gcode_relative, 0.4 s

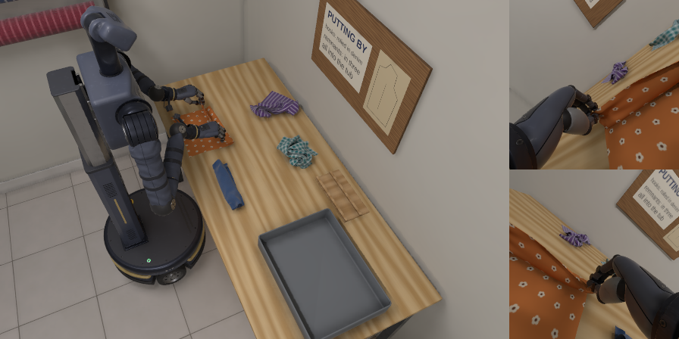R 398 -50 57, 42 1 -91, 91 2 42, 0, tips 14 52 119, 22 54 125, 4 58 126, -12 50 121, -28 52 109. L 400 188 57, 52 -3 -86, -86 4 -52, 0, tips 14 -49 120, 22 -58 125, 4 -52 123, -12 -51 121, -27 -53 110. Base. Camera 7 -1225 1414, 27 55 -79, 90 -43 1

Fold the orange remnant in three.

T1 G91 G1 X-14.4 Y-1.3 Z-20.4 A0.1 B-10.9 C-0.9 S0.0
T2 G91 G1 X-13.3 Y-0.2 Z-19.7 A-0.3 B-6.6 C0.2 S0.0
